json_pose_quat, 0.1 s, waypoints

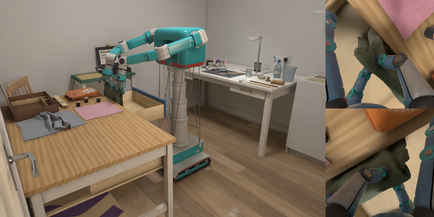R 600 -201 893, 32 -1 -95, -93 -19 -31, 4, tips 0 9 118, 83 0 119, 0 26 121, -75 0 122. L 592 2 886, 31 -1 -95, 95 6 31, 2, tips 0 -1 120, 75 0 122, 0 -16 120, -85 0 118. Base. Camera 1364 1566 1383, -56 -75 -35, -79 61 -2
{"right": {"position": [0.600, -0.201, 0.893], "rotation": [0.099, -0.761, 0.629, -0.126], "gripper": 0.004, "thumb": [0.000, 0.009, 0.118], "index": [0.083, 0.000, 0.119], "middle": [0.000, 0.026, 0.121], "ring": [-0.075, 0.000, 0.122]}, "left": {"position": [0.592, 0.002, 0.886], "rotation": [0.119, 0.677, 0.719, 0.103], "gripper": 0.002, "thumb": [0.000, -0.001, 0.120], "index": [0.075, 0.000, 0.122], "middle": [0.000, -0.016, 0.120], "ring": [-0.085, 0.000, 0.118]}, "base": [0.000, 0.000, 0.000]}

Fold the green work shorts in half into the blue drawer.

{"right": {"position": [0.589, -0.199, 0.878], "rotation": [0.095, -0.761, 0.629, -0.124], "gripper": 0.000, "thumb": [0.000, 0.023, 0.105], "index": [0.085, 0.000, 0.117], "middle": [0.000, -0.003, 0.105], "ring": [-0.076, 0.000, 0.121]}, "left": {"position": [0.578, 0.001, 0.871], "rotation": [0.115, 0.678, 0.719, 0.100], "gripper": 0.000, "thumb": [0.000, -0.018, 0.105], "index": [0.076, 0.000, 0.121], "middle": [0.000, 0.010, 0.103], "ring": [-0.086, 0.000, 0.117]}}
